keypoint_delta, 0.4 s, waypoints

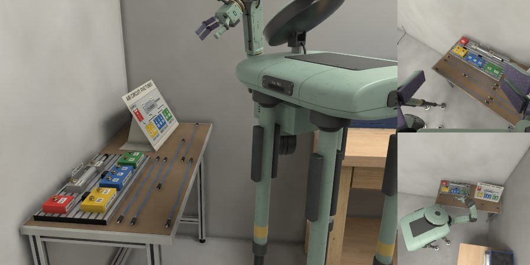R 26 110 1349, -68 63 -36, -44 4 90, 120. Base. Camera 1462, -1 33 94, 100 2 0

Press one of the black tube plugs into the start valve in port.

R386560539479516524591570546 B500500500
